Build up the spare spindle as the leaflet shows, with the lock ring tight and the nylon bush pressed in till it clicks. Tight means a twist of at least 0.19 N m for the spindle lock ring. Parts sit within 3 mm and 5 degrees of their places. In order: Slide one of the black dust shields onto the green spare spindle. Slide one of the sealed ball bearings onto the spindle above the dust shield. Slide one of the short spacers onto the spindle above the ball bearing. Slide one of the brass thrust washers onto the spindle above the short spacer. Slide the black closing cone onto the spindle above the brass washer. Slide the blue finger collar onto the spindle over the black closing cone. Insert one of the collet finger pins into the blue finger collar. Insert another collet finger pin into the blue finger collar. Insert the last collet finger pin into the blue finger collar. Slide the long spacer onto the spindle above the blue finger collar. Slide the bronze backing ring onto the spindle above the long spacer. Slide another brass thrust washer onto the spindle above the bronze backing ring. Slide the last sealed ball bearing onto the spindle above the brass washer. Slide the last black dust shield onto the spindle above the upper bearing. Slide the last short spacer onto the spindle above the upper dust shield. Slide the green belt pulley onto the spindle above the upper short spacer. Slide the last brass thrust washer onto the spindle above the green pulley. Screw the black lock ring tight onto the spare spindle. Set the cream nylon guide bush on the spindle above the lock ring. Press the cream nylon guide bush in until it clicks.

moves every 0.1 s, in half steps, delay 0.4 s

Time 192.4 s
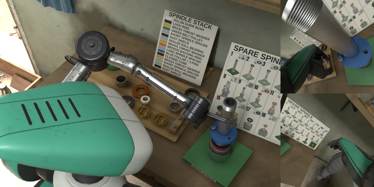C548 R608660364501600502559498581096t515488623i521606624m504606625r487607622l472604602e577672286 L536725423480597511457502410013t515473624i516433625m507457574r490459566l478460559e462655433

L464528533518510530500e510502493
L470522528515508523500e510502493
L479514519511506515500e505502496
L489510509e505502496
hold
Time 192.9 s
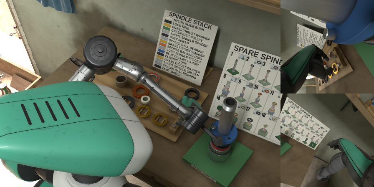C548 R608660363501600501559498581096t515488623i521606624m504606625r487607622l472604602e577672286 L524734434452581533446501416013t515473624i516433625m507457574r490459566l478460559e465657431

hold
hold
hold
L500514500
L500532500
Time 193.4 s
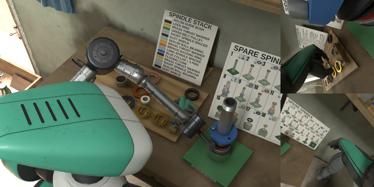C548 R608660363501600501559498581096t515488623i521606624m504606625r487607622l472604602e577672286 L522736437447576538443501418013t515473624i516433625m507457574r490459566l478460559e466657430

L500548500
L500550500e512540504
L501542498e507542507
L500530497e501534508
L498516499
hold
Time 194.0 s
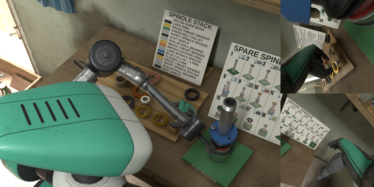C548 R608660363501600501559498581096t515488623i521606624m504606625r487607622l472604602e577672286 L522743437447576538444502417013t515473624i516433625m507457574r490459566l478460559e468662431

hold
L500500500
Lt500498500i499502500
Lt500496500i500504500
L499498502t500496500i500505500
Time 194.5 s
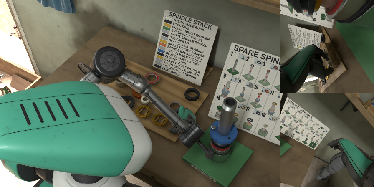C548 R608660363501600501559498581096t515488623i521606624m504606625r487607622l472604602e577672285 L522749437447576538444502417013t515473624i515433625m507457574r490459566l478460559e469667432

Lt500496500i500505500
Lt500497500i500505500
Lt500497500i501505500
Lt500496500i501505500
Lt500501500i501505500
Lt500497499i500504499
Lt501493498i501507497m500500498r500500498l501500499
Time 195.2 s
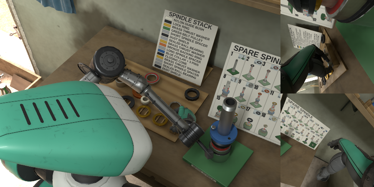C548 R608660363501600501559498581096t515488623i521606624m504606625r487607622l472604602e577672285 L522749437447576538443502418005t515468624i516440626m507457574r490459566l478460559e468667432

Lt501487496i501510496m500500497r500500497l501500497
Lm500500497
Lm500500497r500500497
Li502511496m500500497r500500497l501500498
Lm500500497l501499498
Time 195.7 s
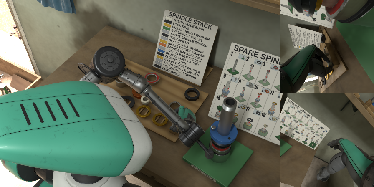C548 R608660363501600501559498581096t515488623i521606624m504606625r487607622l472604602e577672285 L522749437447576538443502418003t515468624i516443625m507456573r490459565l479460559e468667432

Lm500500497r500500497l500500498
Lm500500497l500500498
hold
Lm500500497r500499497l500499498
hold
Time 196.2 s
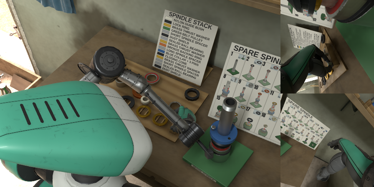C548 R608660363501600501559498581096t515488623i521606624m504606625r487607622l472604602e577672285 L522749437447576538443502418002t515467624i516443625m507456568r490460561l479460555e468667432

hold
Lm500499498r500499499l500499499
L500496500
L500484500
L500468497t502489497r499499499
L501446488500504500500
L504430478500512500500
L512424452500522500500
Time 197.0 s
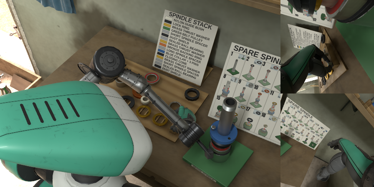C548 R608660363501600501559498581096t515488623i521606624m504606625r487607622l472604602e577672285 L522748437447576538443502418002t515467624i516443625m507455563r490458556l478458551e468666432

L520426428500530500500e500450480
L529430412500536500500e509452470
L535432410499536502500e514460466
L541436411499536502500e516470467
L547436418500536500500e516484474
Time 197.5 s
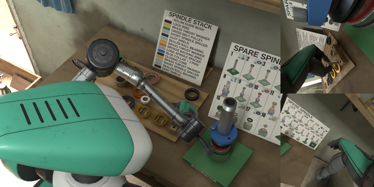C548 R608660364501600501559498581096t515488623i521606624m504606625r487607622l472604602e577672285 L524733430452576543435502424002t516467624i516443625m507455562r490458556l478458551e466657431

L554438421500536500500e521516488
L561438425500536500500e529536491
L570442437500536500500e530534485
L578448450500532500500
L582472475500524500500
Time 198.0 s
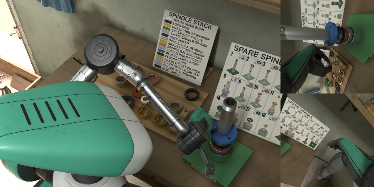C548 R608660363501600501559498581096t515488623i521606624m504606625r487607622l472604602e577672286 L535716409468576557414502449002t516467624i516443625m507455562r490458556l478458551e470651424

L582492499500514497500e527520475
Re500496497 L560516519e520538492
L536526526e509534504
L515526520e503530510
L505516511e503522507
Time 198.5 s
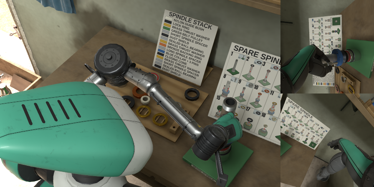C548 R608660363501600501559498581096t515488623i521606624m504606625r487607622l472604602e577673286 L552704397482576563404501472002t516467624i516443625m507455562r490457556l478458551e477656419

L500506503500500500500e503514502
hold
hold
hold
L497502500
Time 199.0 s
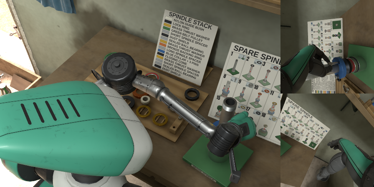C548 R608660364501600501559498581096t515488623i521606624m504606625r487607622l472604602e577672286 L561709401484576563403502474002t516467624i516443625m507455562r490457556l478458551e480664419

L497504500
L499512502
L500520500e503520502
L500516500
hold
hold
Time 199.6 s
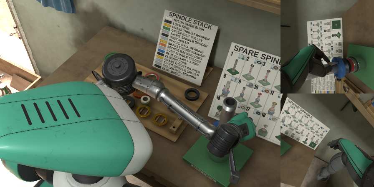C548 R608660363501600501559498581096t515488623i521606624m504606625r487607622l472604602e577672286 L561710401484576563403501474002t516467624i516443625m507455562r490457556l478458551e480664419

hold
L500510500
L500520500e503524502
L501522498e501530506
L498516499e502528504
L497510498
